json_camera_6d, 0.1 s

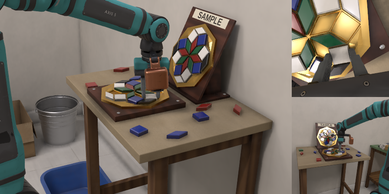R 17 -10 1369, -2 91 40, 100 -2 8, 37. Camera 579, 1 -92 -40
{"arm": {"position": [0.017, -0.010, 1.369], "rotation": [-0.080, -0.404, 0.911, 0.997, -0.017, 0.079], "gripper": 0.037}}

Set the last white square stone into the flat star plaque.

{"arm": {"position": [0.017, -0.010, 1.369], "rotation": [-0.079, -0.404, 0.911, 0.997, -0.017, 0.079], "gripper": 0.052}}
